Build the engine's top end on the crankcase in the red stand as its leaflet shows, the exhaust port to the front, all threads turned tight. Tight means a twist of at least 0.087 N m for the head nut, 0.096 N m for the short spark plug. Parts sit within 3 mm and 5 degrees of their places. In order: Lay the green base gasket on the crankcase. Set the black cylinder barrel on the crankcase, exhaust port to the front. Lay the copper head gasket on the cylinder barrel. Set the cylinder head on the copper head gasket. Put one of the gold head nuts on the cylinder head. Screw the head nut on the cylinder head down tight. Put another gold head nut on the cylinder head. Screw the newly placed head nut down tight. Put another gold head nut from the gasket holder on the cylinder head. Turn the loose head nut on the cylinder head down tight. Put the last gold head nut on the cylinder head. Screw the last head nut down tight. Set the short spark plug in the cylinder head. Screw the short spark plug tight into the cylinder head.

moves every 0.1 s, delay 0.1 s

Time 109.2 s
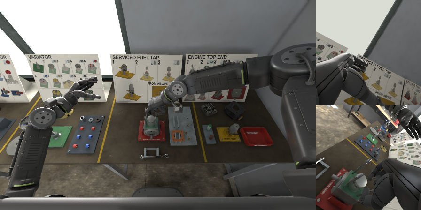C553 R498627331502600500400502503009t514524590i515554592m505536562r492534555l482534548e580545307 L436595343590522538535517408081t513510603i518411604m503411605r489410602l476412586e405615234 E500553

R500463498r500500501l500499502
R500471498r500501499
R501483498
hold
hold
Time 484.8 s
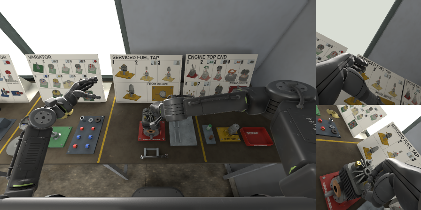C553 R498624325500600500448500586000t514533591i516546591m506538553r491536547l482535543e586567303 L436595343590522538535517408081t513510603i518411604m503411605r489410602l476412586e404614233 E500553

hold
hold
R500499498500505500500t506523481i505478482
R500499498500510500500
R499499498500514500500e488497506
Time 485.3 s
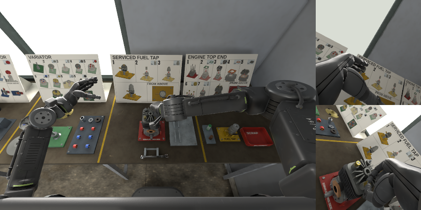C553 R498624325500600500450500587000t512533591i516545592m506538553r491536547l482535543e585567303 L436595343590522538535517408081t513510603i518411604m503411605r489410602l476412586e404614233 E500553

R499499498500516500500e487492508
R499499498500517500500t507524481e483486510
R499499498500517500500i505478481e483485510
R500499498500517500500e481483510
R500499498500517500500e479482510
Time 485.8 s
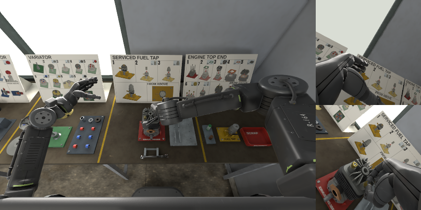C553 R498625325500600500470500595000t510536590i516544591m506538553r491536547l482535543e581565305 L436595343590522538535517408081t513510603i518411604m503411605r489410602l476412586e404614233 E500553

R499498495500517500500t508519483i505479482e479481510
R499496491501516500500t507515487i505482484e477477510
R499496491501512499500t507513490e482481508
Ri505482482
Rt508512489
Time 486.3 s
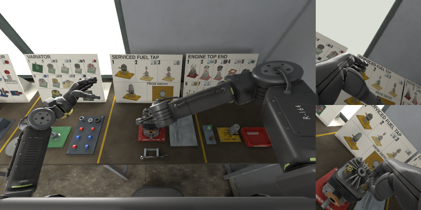C553 R498624325500600501490499599000t511549586i517539590m506538553r491536547l482535543e573557308 L436594342590522538535517408081t513510603i518411604m503411605r489410602l476412586e404614232 E500553

hold
Ri505481480
hold
R501498497500500500500
hold
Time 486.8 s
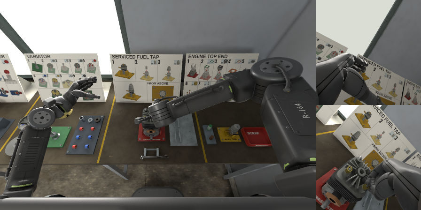C553 R498624325501600500492500600000t510550586i517539590m506538553r491536547l482535543e572556308 L436594342590522538535517408081t513510603i518411604m503411605r489410602l476412586e404614232 E500553

hold
Ri505483482
Rt508509491
Ri504484482
Rt506504495i503488486m500499501l500500501
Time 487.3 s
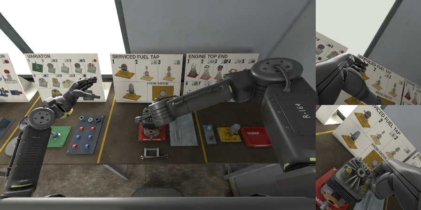C553 R499624326501600500492500600000t511553583i517535589m506538553r491536547l482535543e573556308 L436594342590522538535517408081t513510603i518411604m503411605r489410602l476412586e404614232 E500553

Rt502489503i501502496m500499504r500500501
Rt501475508i499518502m499499507r500499504l501497504
Rt500471507i498523502m499500508r500498507l500498504
Rt501475505i499523502m500500506l500499504
Rt505481504i500511501r500499504l500500504
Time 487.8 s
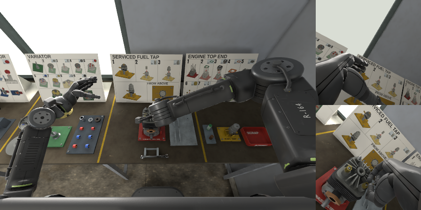C553 R499623326500600500492500600008t509527590i515557591m505537561r491534553l482533547e572556310 L436594343590522538535517408081t513510603i518411604m503411605r489410602l476412586e404614234 E500553

R499501501t505492501i500502500
Rt504499499i500498500
Ri500498501
Rt500503499i499498501
Rt500502500
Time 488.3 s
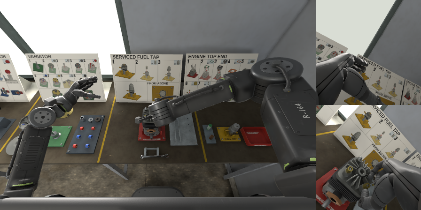C553 R498624326501600500492500600015t514520590i516557591m506537562r491534555l482533550e572556310 L436594343590522538535517408081t513510603i518411604m503411605r489410602l476412586e404614234 E500553

hold
hold
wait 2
R500499497500492501500e505493499
R500499495500484501500
R500499495500477500500e513486497
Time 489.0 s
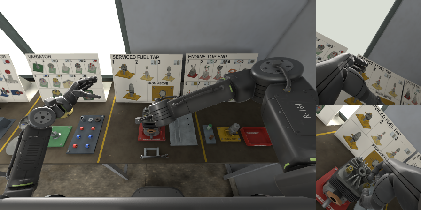C553 R498624326500600500486500599012t514522591i515556592m506537562r491534555l482533550e573555309 L436594343590522538535517408081t513510603i518411604m503411605r489410602l476412586e404614234 E500553

R501499496500475500500e516487496
R501499498500474500500e516489495
R501499499500474500500
R501499499500473501500
R501499499500473501500
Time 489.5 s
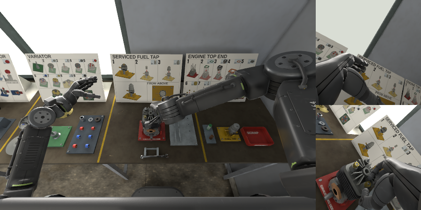C553 R498624325501600500457500590012t514522591i515556592m506537562r491534555l482533550e578551308 L436594343590522538535517408081t513510603i518411604m503411605r489410602l476412586e404614234 E500553

R501499499500474501500e511488495
R501499499500474500500
R501499500500474500500
R500499499500474500500
R500499500500474500500
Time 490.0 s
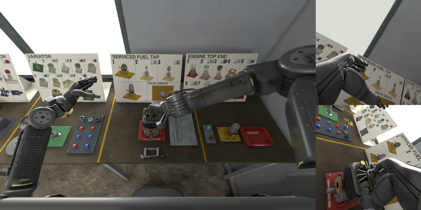C553 R498624325501600501428500570012t514522591i515556592m506537562r491534555l482533550e582546306 L436594343590522538535517408081t513510603i518411604m503411605r489410602l476412586e404614234 E500553

R501499499500475500500
R501499500500481501500
hold
R500499499
Rt501502500i500497500
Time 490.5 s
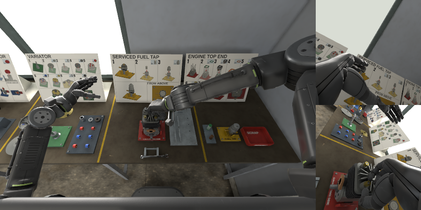C553 R498623325500600501412500548012t514522591i515556592m506537562r491534555l482533550e582540306 L436594343590522538535517408081t513510603i518411604m503411605r489410602l476412586e404614234 E500553

Rt501504500i501495500
Ri500495500
Rt500503500i500495500
Rt500503500i500495500
Ri501495500
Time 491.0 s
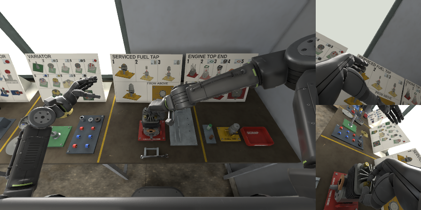C553 R498623325500600500412500548004t515526591i515549592m506537562r491534555l482533550e582540306 L436594343590522538535517408081t513510603i518411604m503411605r489410602l476412586e404614234 E500553

Rt500503500
Rt500503500i500500499
Rt500504500
Rt500504500
Rt500504497i501495498
Rt502513492i503486493m500499498r500500498l500500498
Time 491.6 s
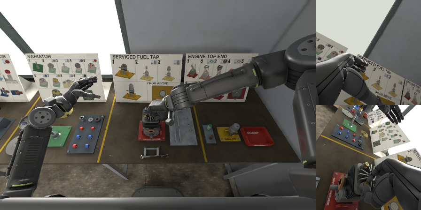C553 R498623325500600500412500548000t515530591i515548591m506537562r491534555l482533550e582540306 L436594343590522538535517408081t513510603i518411604m503411605r489410602l476412586e404614234 E500553

Rt503520485i505480485m500500497
Rt504523483i506478483m500500497r500500498l501500498
Rt504524482m500500497r500500498l501500498
Rm500500497r500500498
Ri506478482r500500498l500500498
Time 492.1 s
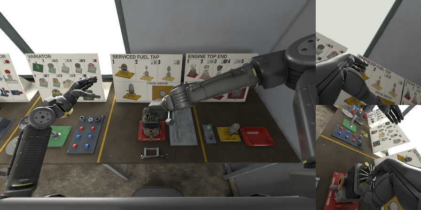C553 R498623325500600500412500548000t515530591i515547592m506537558r492534552l483533547e582540306 L436594343590522538535517408081t513510603i518411604m503411605r489410602l476412586e404614234 E500553

Rm500500497r500500498l500500498
R501500499500501500500
R501500499500506500500m500500498r500500498l500501498
R501500498500512500500
R501500499500516500500m500501498r500501498l500501498e502514501
R501500499500518500500
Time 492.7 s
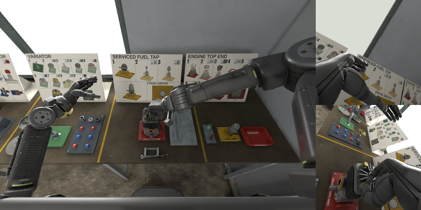C553 R498623325500600500416500554000t514530591i515547592m506537554r492534549l482534544e582541306 L436594343590522538535517408081t513510603i518411604m503411605r489410602l476412586e404614234 E500553

R501500499500519500500
R501500498500520500500
R501500498500520500500r500501499l500501500
R501500498500520500500
R501500498500520500500
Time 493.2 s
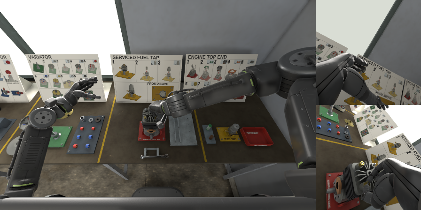C553 R498624325500600500432500573000t514530591i515548592m506538553r492535547l482535543e583547306 L436595343590522538535517408081t513510603i518411604m503411605r489410602l476412586e404614234 E500553

R501500498500519500500
R501500498500514500500
hold
hold
hold
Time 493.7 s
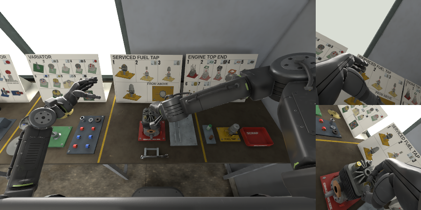C553 R498624325500600500448500585000t513530591i515548592m506538553r492535547l482535543e581551307 L436595343590522538535517408081t513510603i518411604m503411605r489410602l476412586e404614234 E500553

R502500499500501500500
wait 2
Rt504519487i504482487r500501500
Rt501507496i501493496r500501500
Rt500499500i500501500r500499500
Rt500498500r500499500
R501500499t500498500i500502500
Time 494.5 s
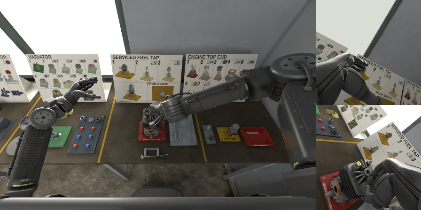C553 R498624325500600500448500586002t513529591i515548592m506538553r492535547l482535543e581551307 L436595343590522538535517408081t513510603i518411604m503411605r489410602l476412586e404614234 E500553

Rt500497500i499503500
Rt500494500i499507500m500499503r500500502l500499502
Rt501493500i499507500m500500505r500499505l500499503
Rm500500505r500499506l500499504
Rt501499500m499500505r500500502
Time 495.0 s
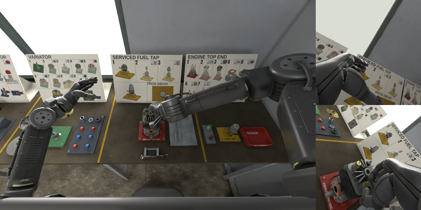C553 R498624325500600500449500586013t514522591i514556592m506537557r492534552l482534546e581552307 L436595343590522538535517408081t513510603i518411604m503411605r489410602l476412586e404614234 E500553

Rm499499504r500500502l500500502
Rt500501499m500499504r500500502
Rl500500501
Rm500500501r500500502l501499502
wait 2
R501499499500495500500e501495499
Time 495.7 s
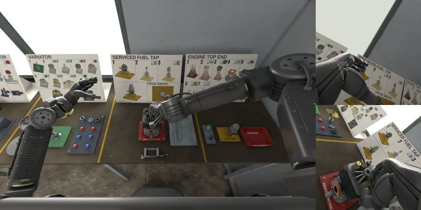C553 R498624325500600500448500586012t514523590i514557592m505536562r492534555l482533549e581552307 L436595343590522538535517408081t513510603i518411604m503411605r489410602l476412586e404614234 E500553

R501499499500490500500e502492499
R501499499500486500500 Le499502502
R501499500500485501500
R501500499500489501500
hold
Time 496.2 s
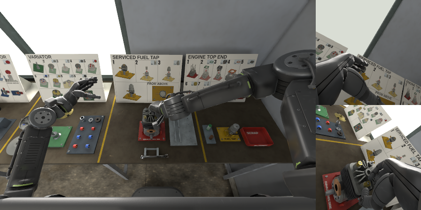C553 R498624325501600500439500579012t514522590i514557592m505536562r492534555l482533550e582549307 L436594343590522538535517408081t513510603i518411604m503411605r489410602l476412586e404614234 E500553

R500499499500497500500
Rt500502500i500497499
Rt501504500i501494499
Ri501495500
Rt500503500i500495500
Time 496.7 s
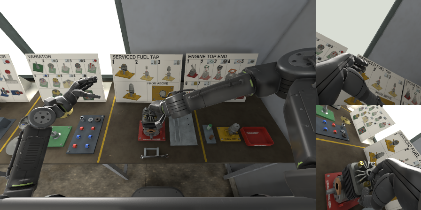C553 R498624325500600500434500575008t515525590i515553591m505536562r492534555l482533550e583548306 L436594343590522538535517408081t513510603i518411604m503411605r489410602l476412586e404614234 E500553

Ri501495500
Rt500502500i501495500
Rt500502500i501495500
Rt500503500i499500500
Rt500504500i499501500
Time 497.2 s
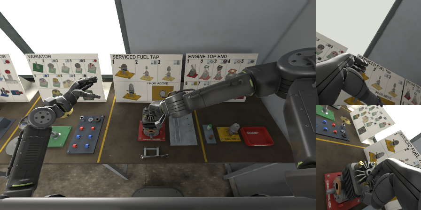C553 R498623325500600500434500575001t515528590i516547592m505536562r492534555l482533550e582548306 L436594343590522538535517408081t513510603i518411604m503411605r489410602l476412586e404614234 E500553

Rt500504500
Rt500504498i501495498
Rt502513492i503485491m500500498r500500498l500500498
Rt503521485i505479484m500500497
Rt504523483i506478482r500500497l500500498
Rm500500497l500500498
Rr500500498
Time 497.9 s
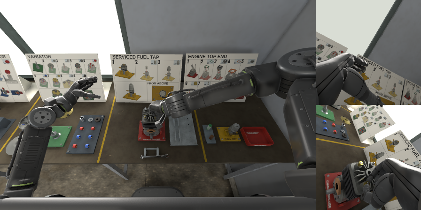C553 R498623325500600500434500575000t515530591i516547592m505537560r492534553l482533548e582548306 L436594343590522538535517408081t513510603i518411604m503411605r489410602l476412586e404614234 E500553

Ri506477481m500500497r500500498l500500498
Rr500500498
R501500499500501500500
R501500499500506500500m500500498r500500498l500501498
R501500498500512500500
R501500498501516500500
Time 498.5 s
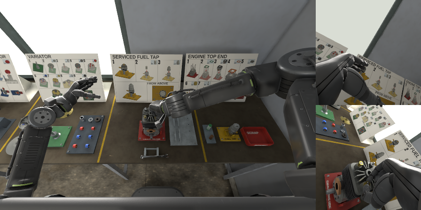C553 R498623325500600500435500576000t514530591i515547592m505537556r492534550l482534545e582548306 L436594343590522538535517408081t513510603i518411604m503411605r489410602l476412586e404614234 E500553

R501500498501518500500m500501498r499501499l500501499
R501500498500519500500e489507505
R501500498500520500500
R501500498500520500500r500501499
R501500498500520500500
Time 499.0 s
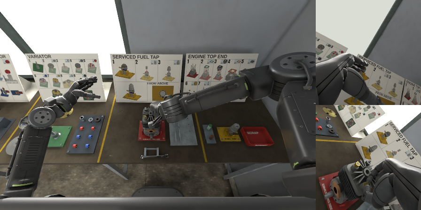C553 R498623325500600500454500589000t513530591i515547593m505538553r491535548l482535543e580551307 L436594343590522538535517408081t513510603i518411604m503411605r489410602l476412586e404614234 E500553

R501500498500520500500e483499506
R501500498500519500500e480493506
R501500498500515500500
hold
hold
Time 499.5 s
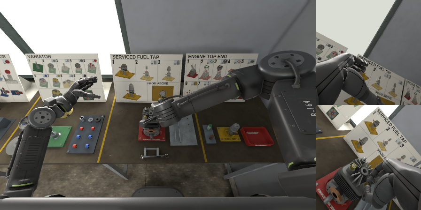C553 R498623325500600501478499598000t512530591i515548593m505538553r492535547l482535543e573551309 L436594343590522538535517408081t513510603i518411604m503411605r489410602l476412586e404614234 E500553

hold
hold
hold
R502501499499505500500e493492502
R502501499499510500500e485487503 Le500501502
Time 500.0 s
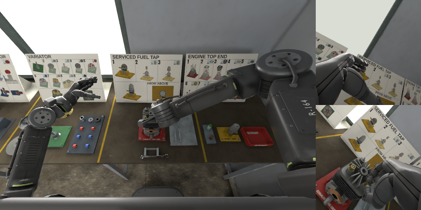C553 R498623325500600501481499598000t512530591i515548593m505538553r492535547l482535543e573551309 L436594343590522538535517408081t513510603i518411604m503411605r489410602l476412586e404614234 E500553

R501501498500514500500e479484504
R501501498500516500500e477482504
R501501498500517499500e473482503
R501501498500518499500e473482503
R502501498500518499500t508524481r500501499e474483502
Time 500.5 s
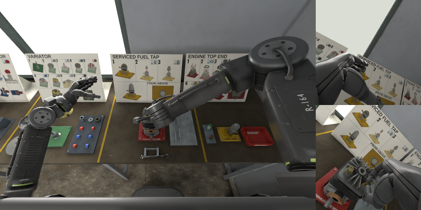C553 R498623325500600500501500600000t511530591i515548593m505538553r492535547l482535543e564543311 L436594343590522538535517408081t513510603i518411604m503411605r489410602l476412586e404614234 E500553

R502501499500518500500e475484501
R501501499500518500500e474483500
R501500499500516500500e475485499
R500500499500512500500t506522483i505478481
hold
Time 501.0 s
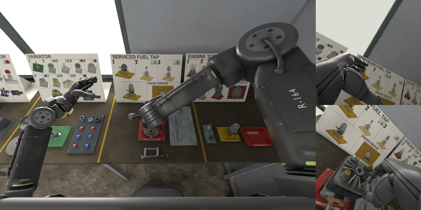C553 R498624325500600500522500598000t512532590i516544591m505538553r492536547l482535543e555538311 L436594343590522538535517408081t513510603i518411604m503411605r489410602l476412586e404614234 E500553

hold
R500499499
Rt506523482
hold
Rt505519487i504482486
Rt501507496i501493496
Rt500499500i500500499
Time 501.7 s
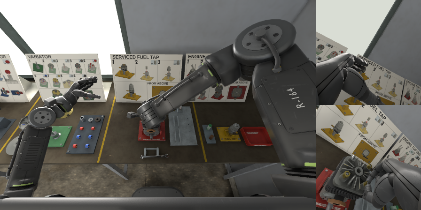C553 R498624325500600500525500597000t512532591i516544592m505538553r492536547l482535543e554537311 L436594343590522538535517408081t513510603i518411604m503411605r489410602l476412586e404614234 E500553

Rt500498500i500501500
Rt501498500i500503500
Rt502496500i500505500m500500501r500500501l501500501
Rt503493501i499509500m500499504r500499504l501499503
Rt502491500i498511500m500500505r500498505l501498504
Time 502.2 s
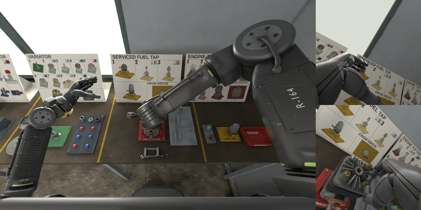C553 R498624325500600500525500597004t513527591i516550591m505537554r492536548l482535544e554537311 L436594343590522538535517408081t513510603i518411604m503411605r489410602l476412586e404614234 E500553

Rt501495500i498507500m500500505r500498505
Rm500500505r500499504l500499502
Rm500499504r500500504l500499502
Ri500499500r500500502
Rr500500501
